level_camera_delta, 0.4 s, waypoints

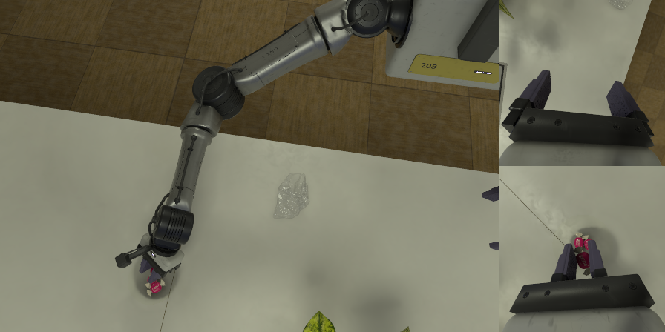R -235 1061 222, -40 82 -40, -70 1 71, 22. L 491 845 276, -52 86 5, 7 -1 100, 94. Base. Camera 1160, 0 91 43, 100 0 0

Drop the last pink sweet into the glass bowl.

R491538485500500501518 L500500500 B500500500
